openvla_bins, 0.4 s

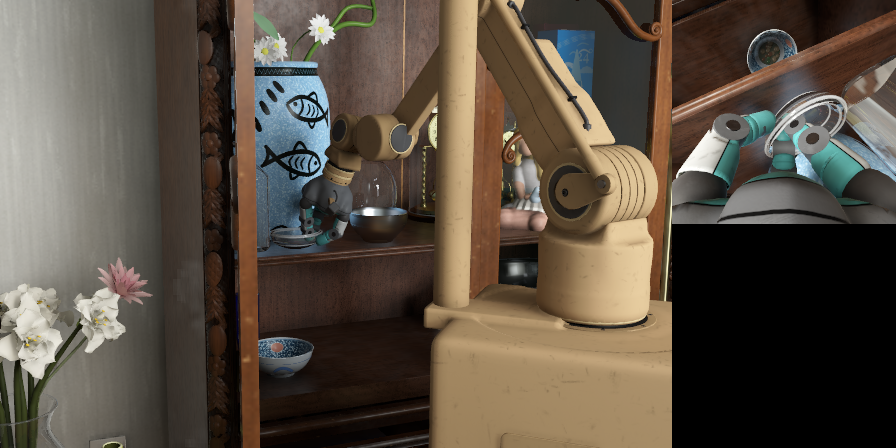R -46 17 1696, -37 87 32, -83 -47 31, 4, tips 0 -20 118, 8 5 119, -7 4 119. Camera 1162, 0 -98 -17

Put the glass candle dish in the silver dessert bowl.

142 112 124 123 143 124 0 128 128 128 128 128 128 128 128 128
